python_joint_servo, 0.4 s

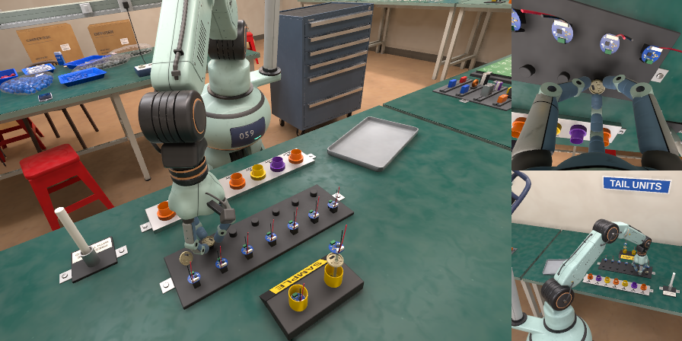R joints 35 45 76 8 51 70, 473 -351 31, 1 0 -100, -33 -94 0, 21, tips 0 -18 147, 16 9 147, -16 9 147. Torso joints 227. Base. Camera 853 -441 439, -72 40 -57, 54 84 -9
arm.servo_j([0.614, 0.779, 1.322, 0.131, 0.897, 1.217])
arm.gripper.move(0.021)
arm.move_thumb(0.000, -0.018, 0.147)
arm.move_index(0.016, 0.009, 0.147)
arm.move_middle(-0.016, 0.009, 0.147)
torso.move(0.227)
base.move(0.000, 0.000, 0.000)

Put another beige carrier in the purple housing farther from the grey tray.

arm.servo_j([0.617, 0.743, 1.347, 0.120, 0.907, 1.161])
arm.gripper.move(0.006)
arm.move_thumb(0.000, -0.016, 0.146)
arm.move_index(0.014, 0.008, 0.145)
arm.move_middle(-0.013, 0.008, 0.145)
